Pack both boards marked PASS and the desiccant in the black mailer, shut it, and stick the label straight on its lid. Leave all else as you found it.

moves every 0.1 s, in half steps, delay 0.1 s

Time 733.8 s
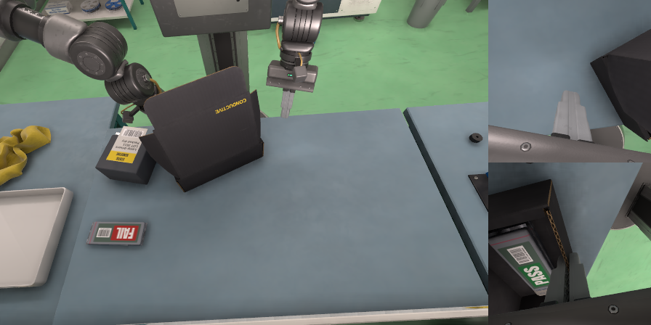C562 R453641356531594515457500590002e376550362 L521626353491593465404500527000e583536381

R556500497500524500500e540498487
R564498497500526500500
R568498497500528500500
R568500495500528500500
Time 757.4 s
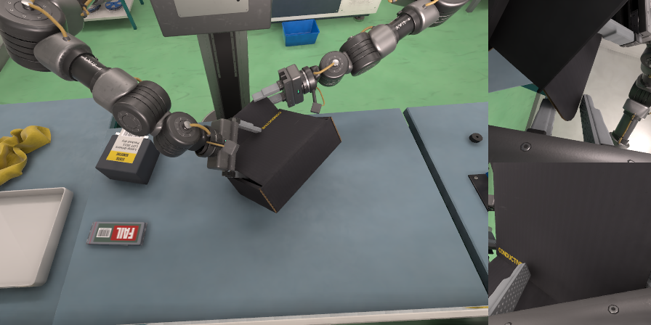C562 R502633329573566518490536407107e402563354 L501626366406525475478403489036e620588411

hold
R500504500496498502500
hold
hold
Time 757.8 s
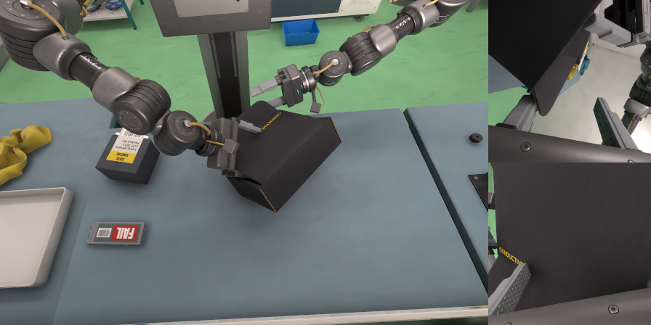C562 R502633329572567517489535407107e402563354 L501626366406525475477403490065e620588411

L504500502
L512500508
L528498515
L546498523
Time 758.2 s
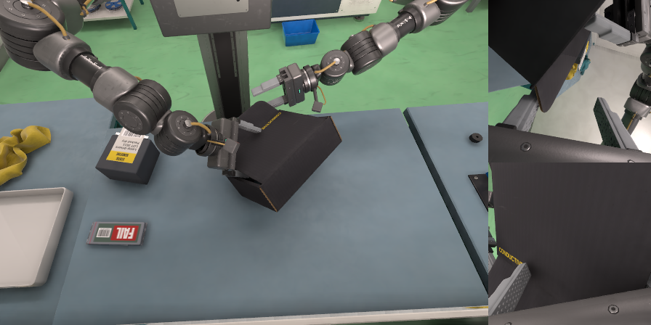C562 R502633329572567517490535407107e402563354 L503626367406525475476403490065e620588412

L555496525
L555496525
L542496521
L528498513
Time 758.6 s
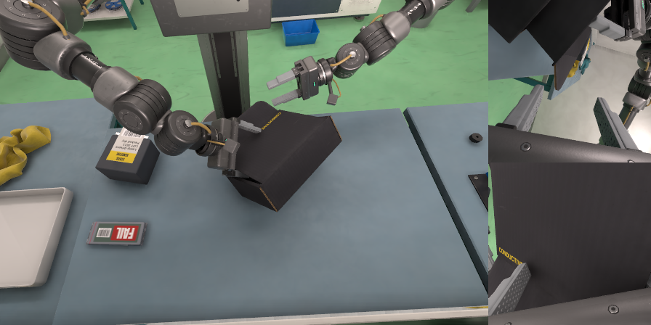C562 R502633329572567517490535407107e402563354 L514625372407525475476403490065e626585424

L514500508
hold
hold
hold
R504500496502502504500
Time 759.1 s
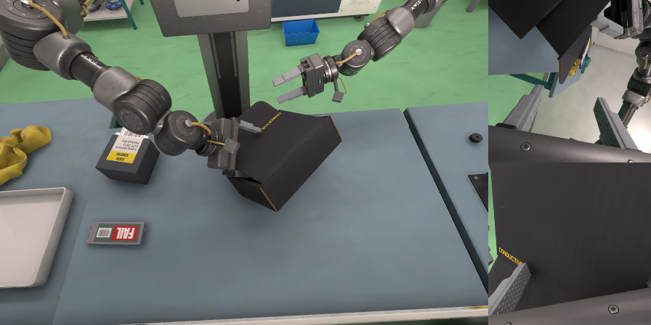C562 R502633329572567517490535407107e402563354 L516625373406525475476403490065e627584429

R506500494506502508500
R512498488510504512500
R518498484514508516500
R522498480518512520500
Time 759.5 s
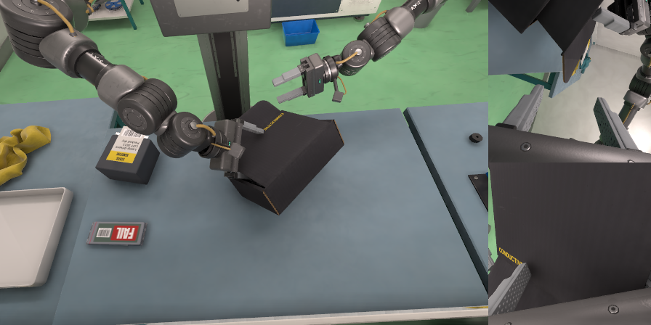C562 R503633328569570519487538409106e406562354 L516625373406525475476403490065e627584429

R520500480520514522500
R518500482522516522500
R512502486522518520500
R504502494522522518500
